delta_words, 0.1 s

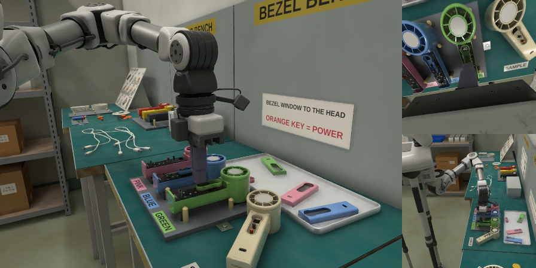R -11 206 473, 0 100 0, 45 0 -89, 0. Base. Camera 290, -1 26 97, 100 4 0

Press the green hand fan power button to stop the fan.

R left 1 down 8
